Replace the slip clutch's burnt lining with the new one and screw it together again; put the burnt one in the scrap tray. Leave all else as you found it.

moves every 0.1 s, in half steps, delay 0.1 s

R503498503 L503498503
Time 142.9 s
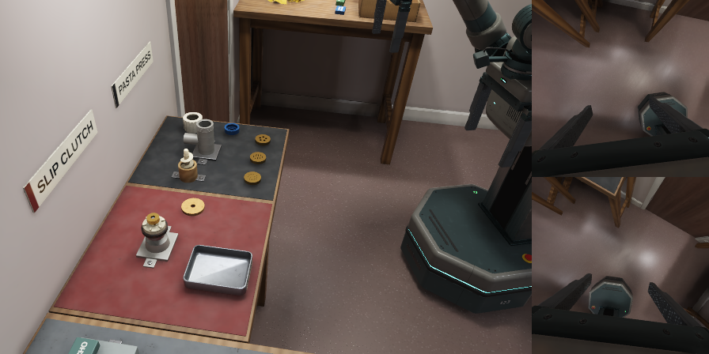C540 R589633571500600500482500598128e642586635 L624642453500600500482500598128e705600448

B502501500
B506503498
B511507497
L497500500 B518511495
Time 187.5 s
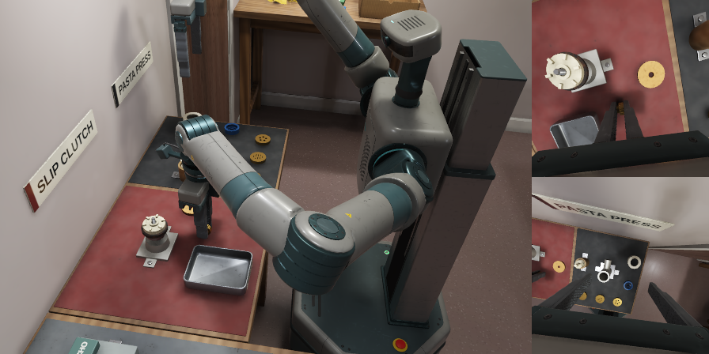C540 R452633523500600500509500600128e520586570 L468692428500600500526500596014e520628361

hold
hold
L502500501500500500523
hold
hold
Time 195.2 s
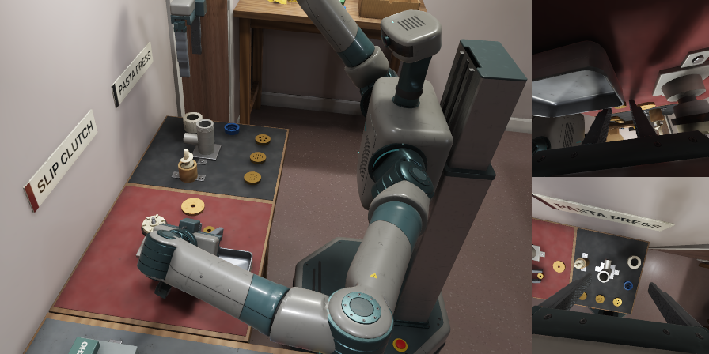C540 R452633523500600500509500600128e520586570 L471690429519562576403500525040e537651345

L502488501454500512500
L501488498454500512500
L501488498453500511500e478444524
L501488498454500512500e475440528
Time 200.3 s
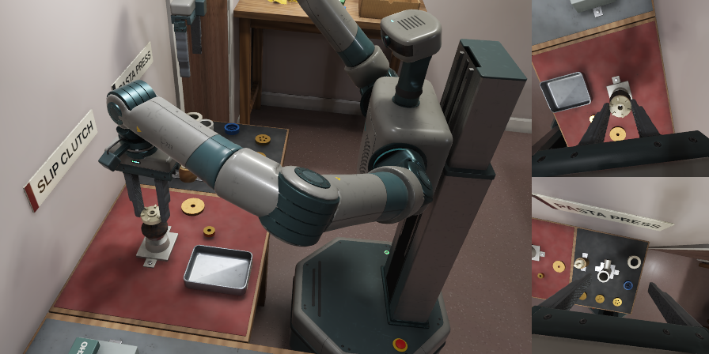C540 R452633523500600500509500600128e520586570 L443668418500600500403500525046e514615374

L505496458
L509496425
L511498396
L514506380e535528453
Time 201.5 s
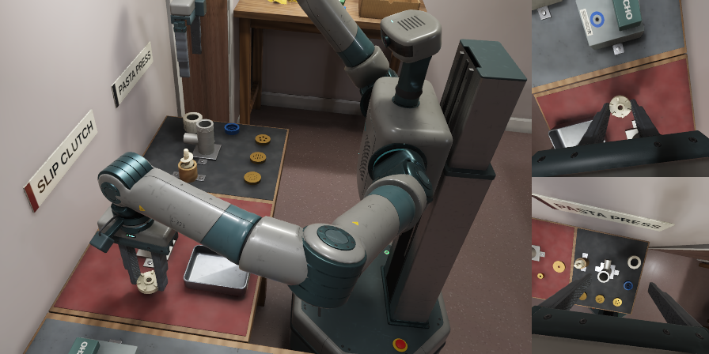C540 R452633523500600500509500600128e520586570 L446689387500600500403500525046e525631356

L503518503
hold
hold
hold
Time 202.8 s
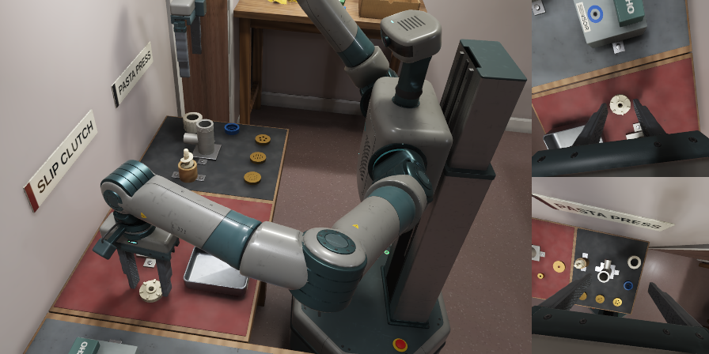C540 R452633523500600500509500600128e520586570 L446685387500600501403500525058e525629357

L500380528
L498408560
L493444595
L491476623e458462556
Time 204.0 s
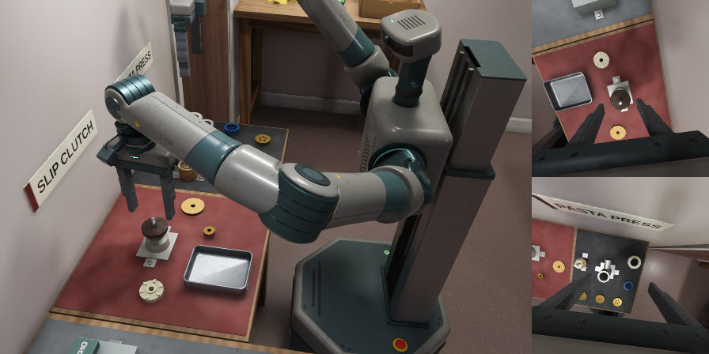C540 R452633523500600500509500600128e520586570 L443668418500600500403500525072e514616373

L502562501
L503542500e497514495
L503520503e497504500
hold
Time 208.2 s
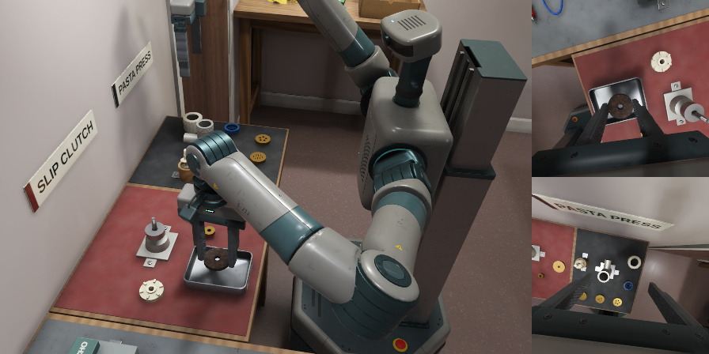C540 R452633523500600500509500600128e520586570 L478682401500600500403500525054e541633347

L510538500
L507544501
L504540501
L503528503
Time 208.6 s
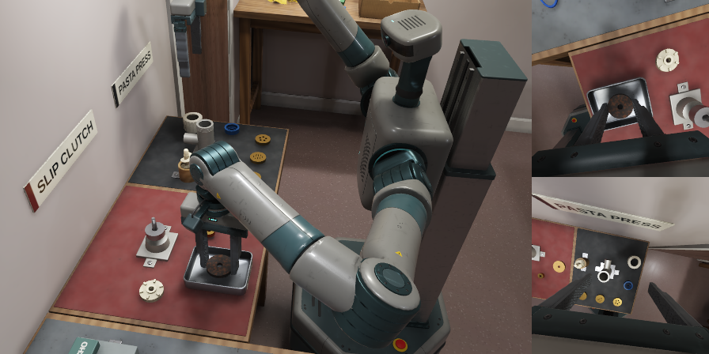C540 R452633523500600500509500600128e520586570 L479690400500600500403500524054e542637345

L503514503
hold
hold
L502498501
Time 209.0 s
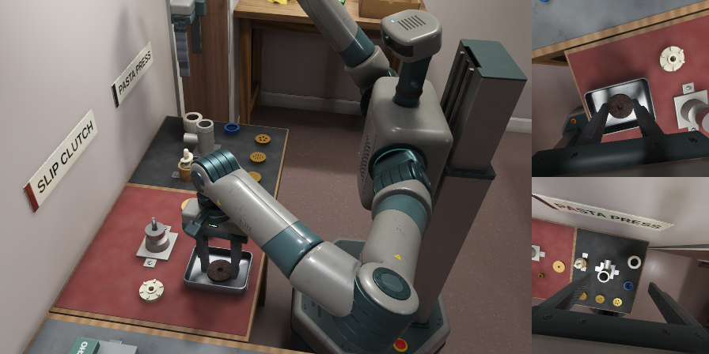C540 R452633523500600500509500600128e520586570 L479692400500600500403500524054e542638345

hold
hold
L502498501500500500512
hold
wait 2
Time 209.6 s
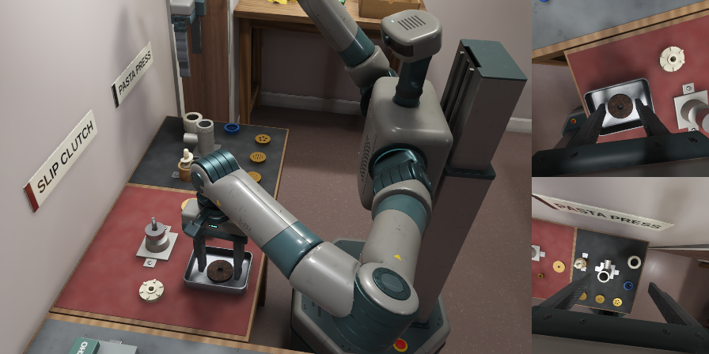C540 R452633523500600500509500600128e520586570 L479692400500600500403500524066e542638345

L502484501
L502460501
L499442507499498502500
L496438517e489462517
L486450543500492500507e473448530
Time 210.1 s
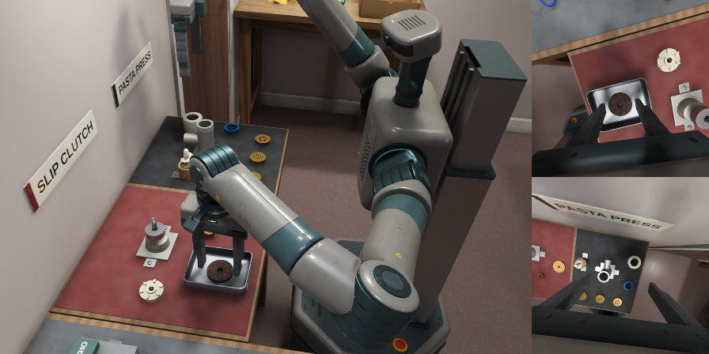C540 R452633523500600500509500600128e520586570 L479686401500600500403500524066e541635346

L471468574500486500500
L459486603500482500500
L452496621500480500500
L450498626502478501500
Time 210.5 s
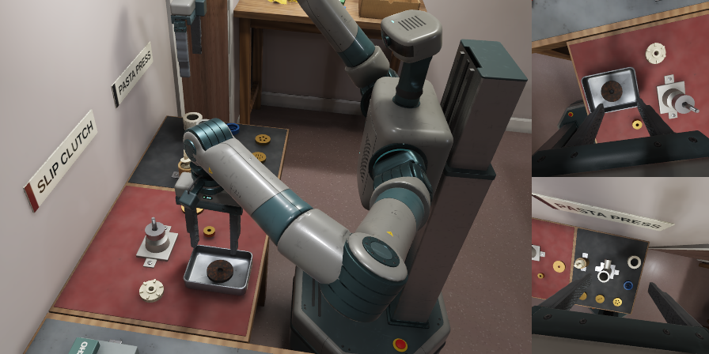C540 R452633523500600500509500600128e520586570 L474681413500600500401500516073e531624356

L450498629502478501500e417440590
L449502628502478501500
L449510628502478501500
L453516616502480501500
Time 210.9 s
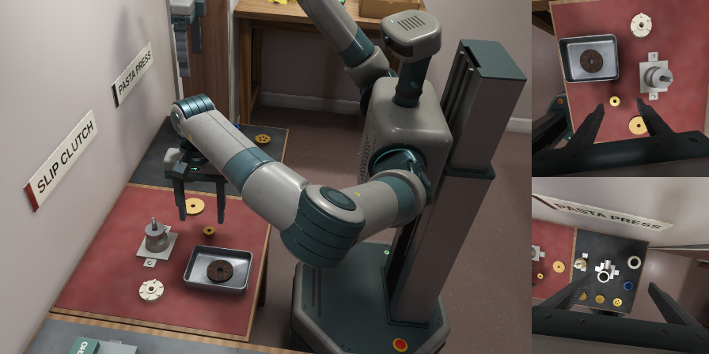C540 R452633523500600500509500600128e520586570 L465681434501600499400501504073e518615371

L463518594502484501500
L477514564502488501500
L488508534
hold
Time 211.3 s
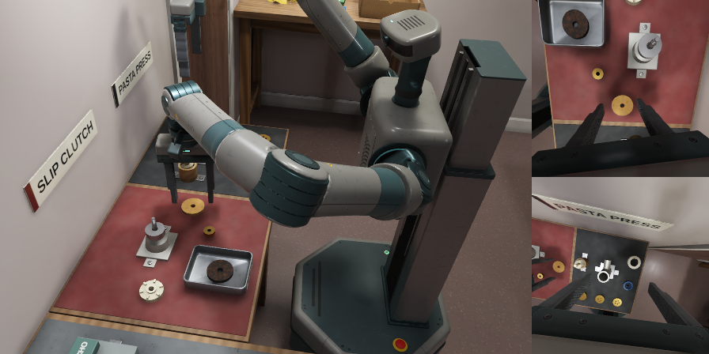C540 R452633523500600500509500600128e520586570 L459684449501600500400501494073e509612381

hold
hold
hold
L503508503
L503518503
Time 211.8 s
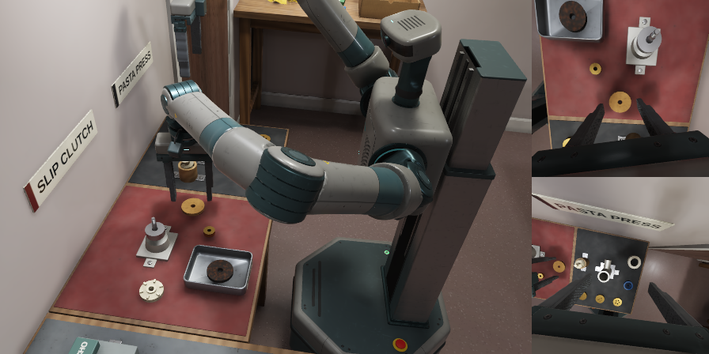C540 R452633523500600500509500600128e520586570 L458685450500600500400500494073e509613381

L504530501e492510501
L503536500e492510501
L502532501
L502524501
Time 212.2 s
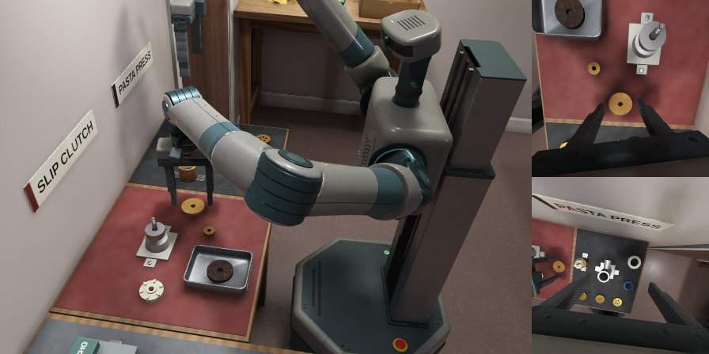C540 R452633523500600500509500600128e520586570 L458690450500600500400500494073e508614381

L502512501
hold
hold
hold
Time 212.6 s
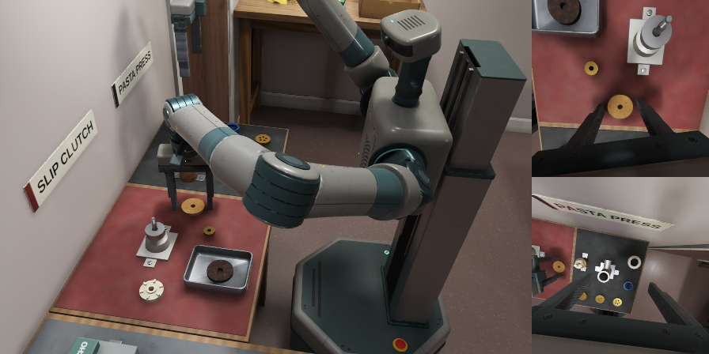C540 R452633523500600500509500600128e520586570 L458692450500600500400500494073e508615381

L502498501500500500472
hold
hold
L503498503
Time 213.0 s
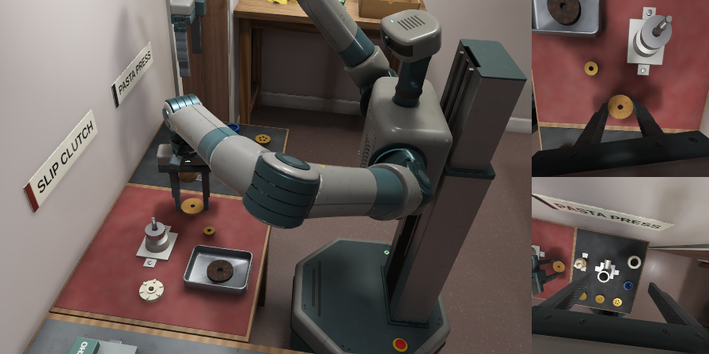C540 R452633523500600500509500600128e520586570 L458692450500600500400500494054e508615381

L503486503
L503464503
L502434501
L501404498
L491388483499498502500
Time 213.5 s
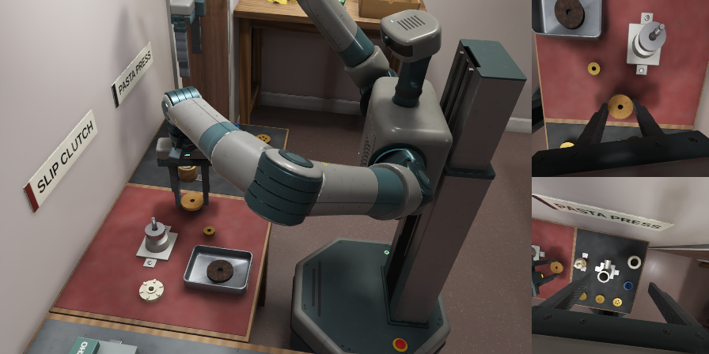C540 R452633523500600500509500600128e520586570 L458684450500600501400500494054e510612381

L481388457497494500500e523468503
L465410428500488500500e522482492
L455444405500484500500e518500481
L448476392500482500500e511516473
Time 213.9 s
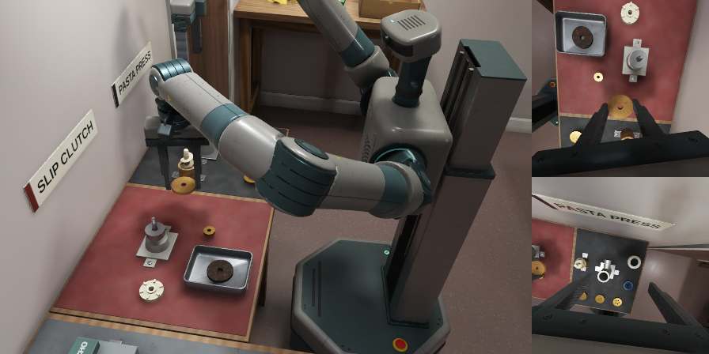C540 R452633523500600500509500600128e520586570 L453668440500600501401500488054e514608380

L446494385497482500500
L450502396497484500500
L461504418497486500500
L474504446
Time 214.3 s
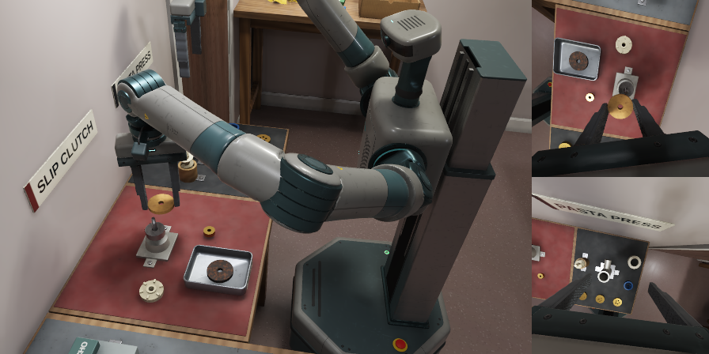C540 R452633523500600500509500600128e520586570 L445668422501600501402501479054e515612375

hold
L498498490499498502500
hold
hold
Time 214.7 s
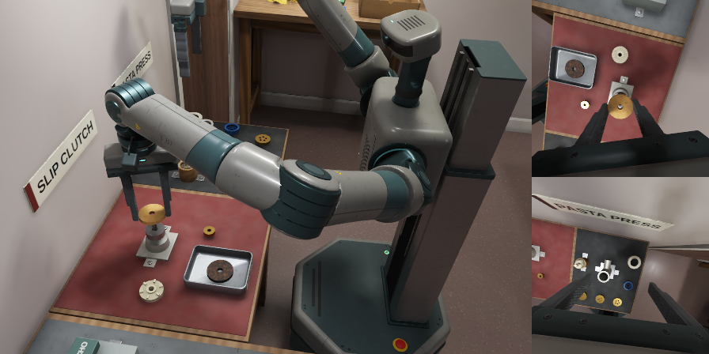C540 R452633523500600500509500600128e520586570 L443668418500600500403500477054e515613374

hold
L503510503
L503524503
L503538503
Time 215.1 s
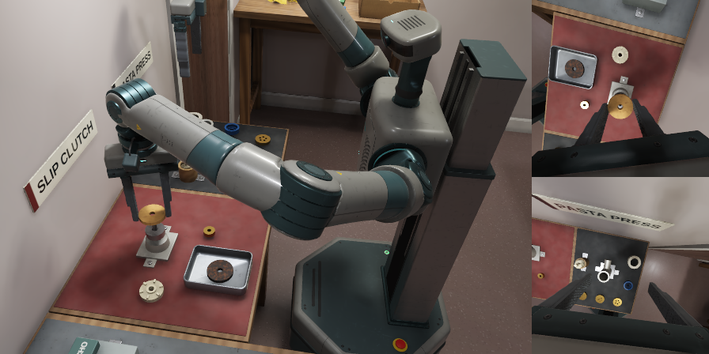C540 R452633523500600500509500600128e520586570 L443670418500600500403500477054e515614374

L502544501
L502542501e495516493
L503534503e495510496
L503518503
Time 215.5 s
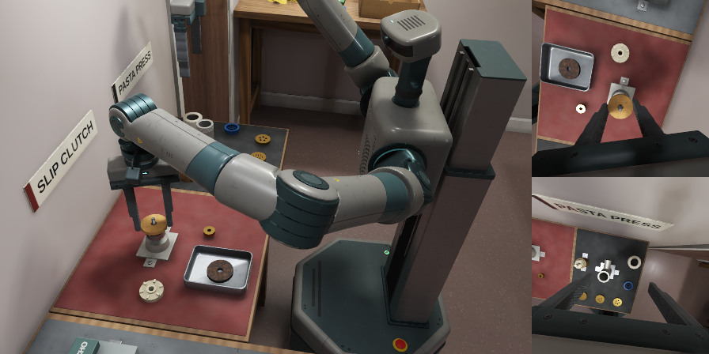C540 R452633523500600500509500600128e520586570 L443677418500600500403500477054e515617372

hold
L502500501
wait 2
L502500501499500502512
hold
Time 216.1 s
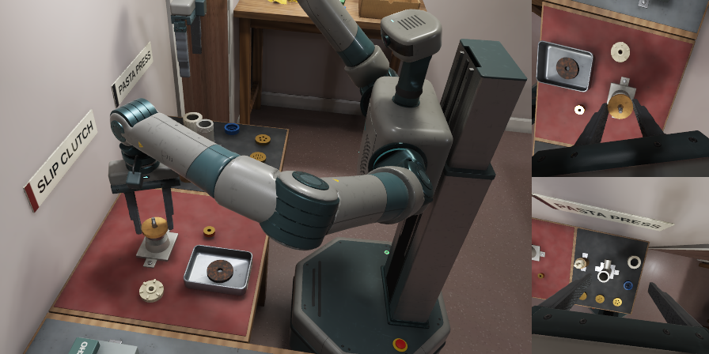C540 R452633523500600500509500600128e520586570 L443678418500600500403500477054e515617372

hold
hold
hold
hold
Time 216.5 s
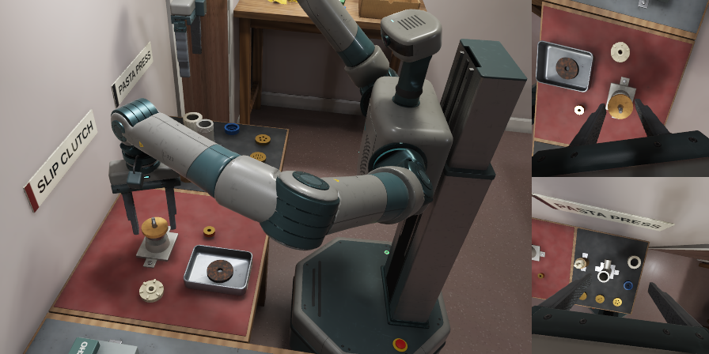C540 R452633523500600500509500600128e520586570 L443679418500600500403500477066e515617372

L502482501
L503454503
L503436503
L503432503
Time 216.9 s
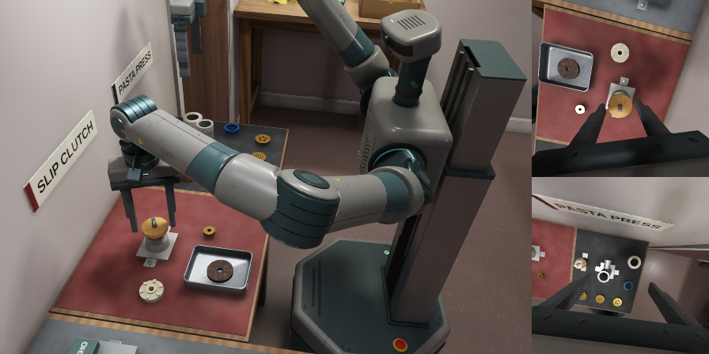C540 R452633523500600500509500600128e520586570 L443674418500600500403500477066e515615373

L502448501
L501468498
L503486477
L508494442500500500500e519510477
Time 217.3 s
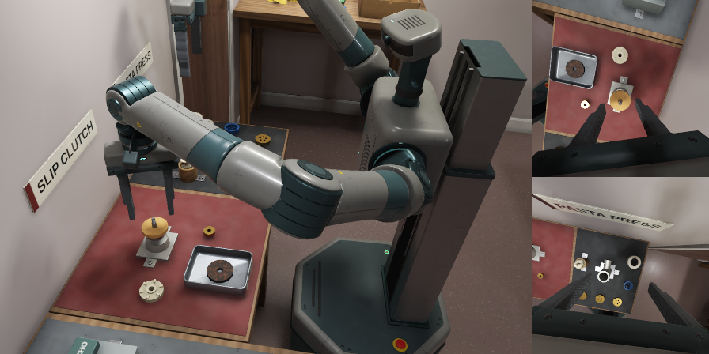C540 R452633523500600500509500600128e520586570 L443667417500600500403500477066e515613374

L512498405e530520460
L514498378e537526450
L514508373e536534449
L514526380e532538451
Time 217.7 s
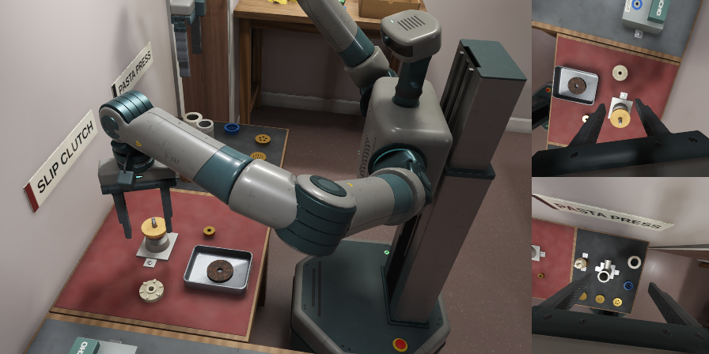C540 R452633522500600500509500600128e520586570 L445667399500600500403500477066e522617366

L512554412e525544456
L508580448e513546464
L505584478e504542475
L501570496e498532486
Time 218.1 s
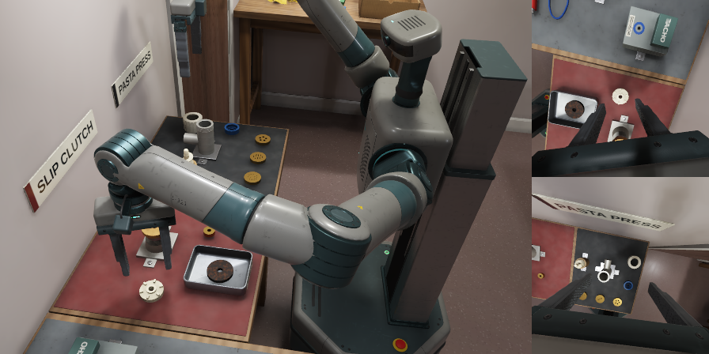C540 R452633523500600500509500600128e520586570 L446679387500600500403500477066e525624359

L502544501
hold
hold
hold
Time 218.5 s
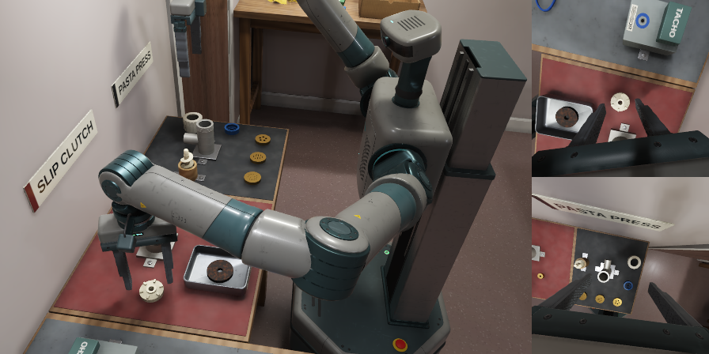C540 R452633523500600500509500600128e520586570 L446685387500600500403500477066e526627358

hold
L502516501
L502534501
L503544503
L503538503
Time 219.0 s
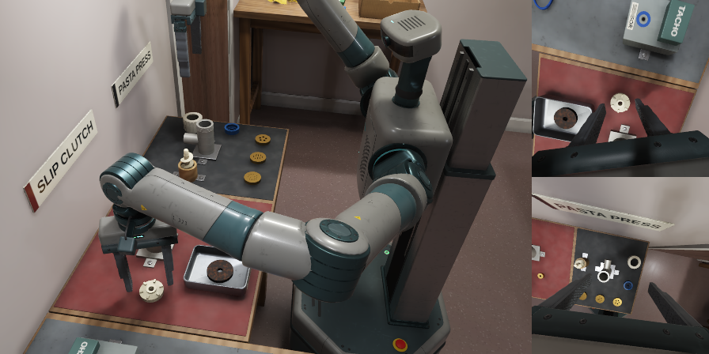C540 R452633523500600500509500600128e520586570 L446688387500600500403500477066e525629357

L502522504
L503510503
L502502501
hold
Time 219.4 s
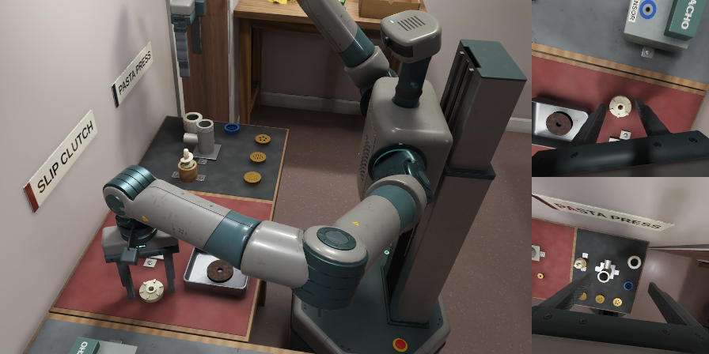C540 R452633523500600500509500600128e520586570 L446692387500600500403500477066e525630356

hold
hold
L502496501500500500471
hold
hold
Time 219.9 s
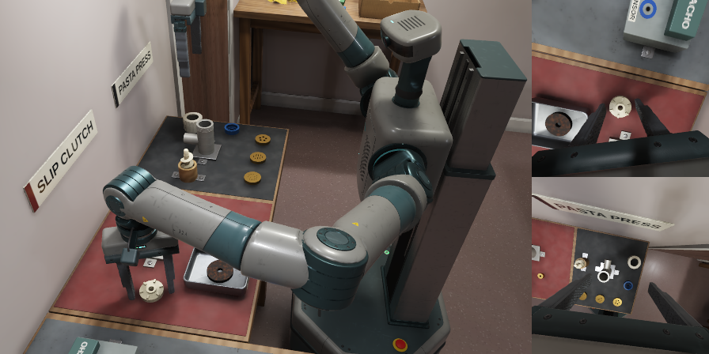C540 R452633523500600500509500600128e520586570 L446693387500600500403500477047e525630356

hold
L503486503
L503464503
L502434501
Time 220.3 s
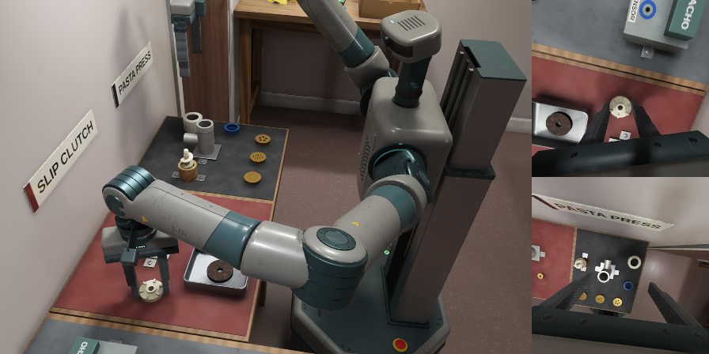C540 R452633523500600500509500600128e520586570 L446691387500600500403500477047e525630357

L502404501
L500388513
L501388531
L498410560
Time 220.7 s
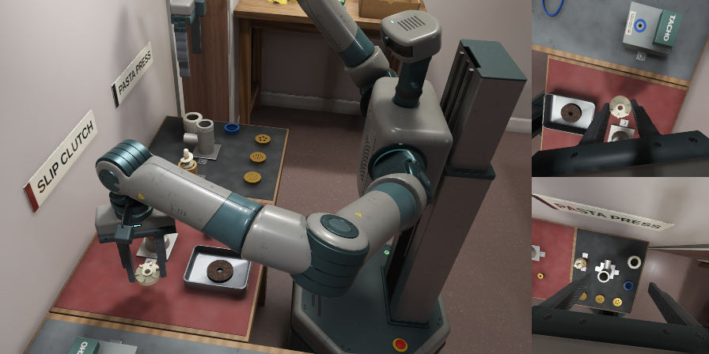C540 R452633523500600500509500600128e520586570 L445675389500600500403500477047e524624360

L494444590e468456549
L491474613e460462553
L491494626e456470555
L491500616e459478551
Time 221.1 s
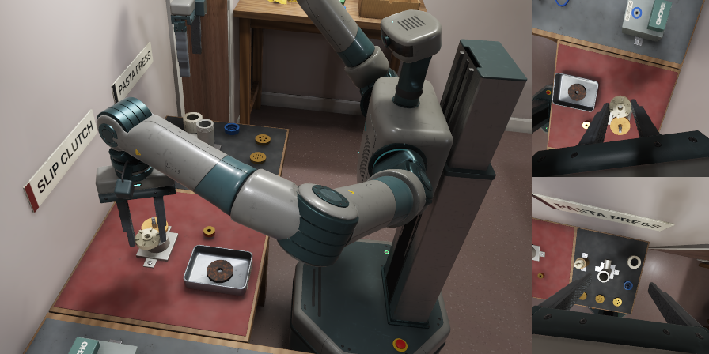C540 R452633523500600500509500600128e520586570 L444668405500600499403500477047e519617368

L496504594e466484542
L498502563
L501500534
hold
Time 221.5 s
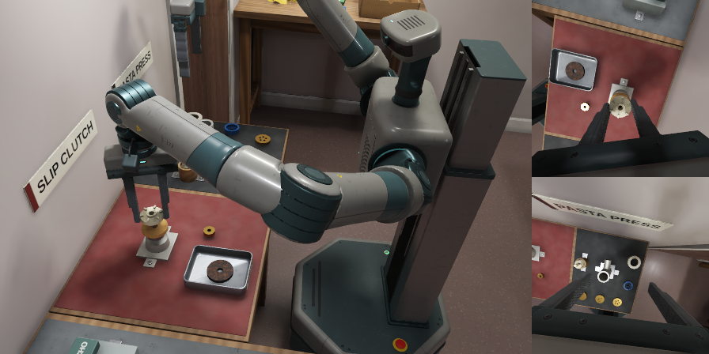C540 R452633523500600500509500600128e520586570 L443669418500600499403500477047e515614374

hold
hold
L502508501
L502518501
L503532500
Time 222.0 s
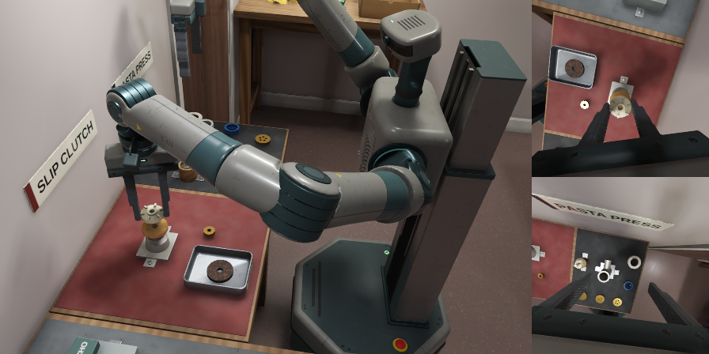C540 R452633523500600500509500600128e520586570 L443669418500600500403500477047e515615374

L503536500
L502534501
L502524501
L503514503
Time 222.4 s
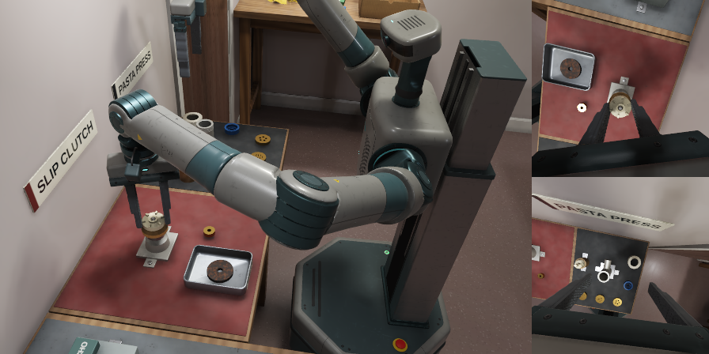C540 R452633523500600500509500600128e520586570 L443675418500600500403500477047e514618372

hold
hold
hold
L502500501500500500512
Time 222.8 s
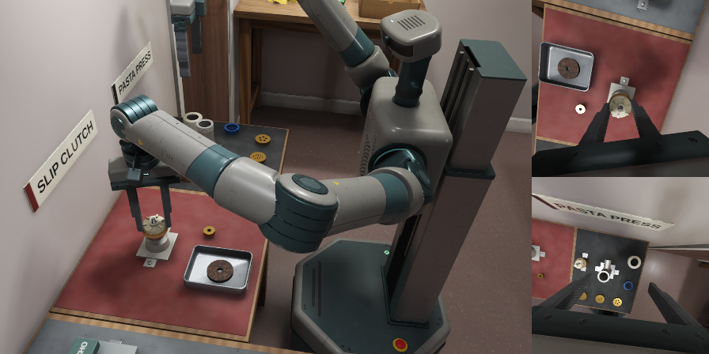C540 R452633523500600500509500600128e520586570 L443677418500600500403500477047e514618372

hold
hold
hold
L502492501
L503472503
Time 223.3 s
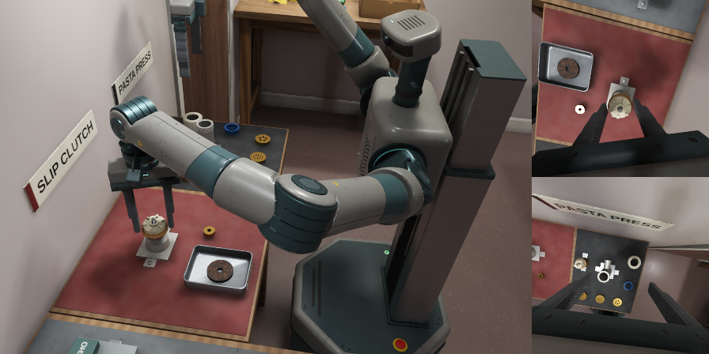C540 R452633523500600500509500600128e520586570 L443677418500600500403500477059e514618372

L503450503
L503442503
L503446503e500478516
L506466502e501484511
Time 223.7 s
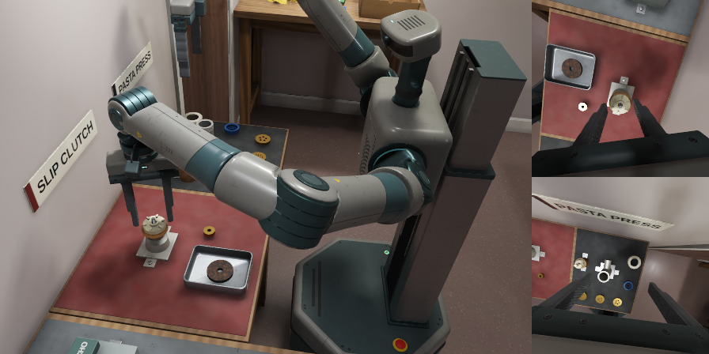C540 R452633523500600500509500600128e520586570 L443670418500600500403500477059e515615373

L515482507e505488504
L543494517e517494488
L576496527500500500485e533496475
L606496537e544496464
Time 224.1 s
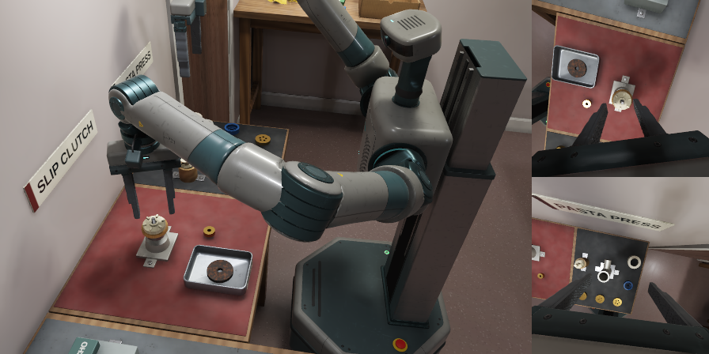C540 R452633523500600500509500600128e520586570 L447667420500600500403500477059e518613372

L620500542e547498463
L616518541e539504464
L595544535e528514468
L564570523
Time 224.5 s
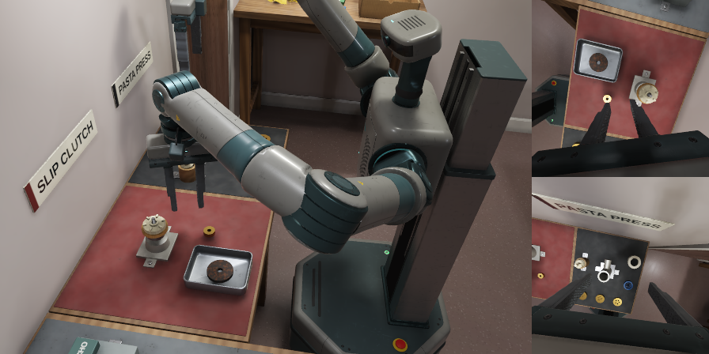C540 R452633523500600500509500600128e520586570 L465669426499600500403499477044e525613366

L534584512
L513574506
L505552504
L503528503
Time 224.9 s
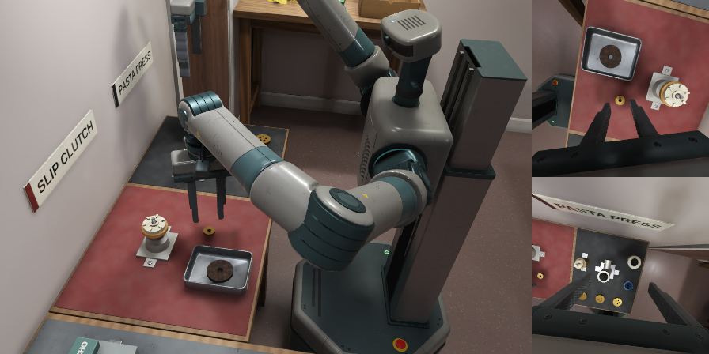C540 R452633523500600500509500600128e520586570 L471682428500600500403500477044e525618363

hold
hold
hold
hold
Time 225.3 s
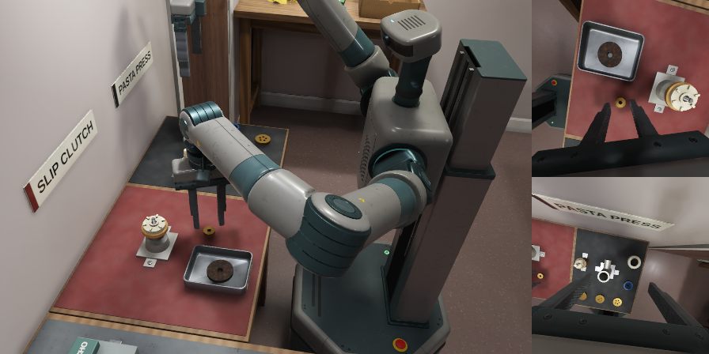C540 R452633523500600500509500600128e520586570 L471684428500600500403500477044e525619362

L502516501
L502532501
L502542501
L502538501
L503524503
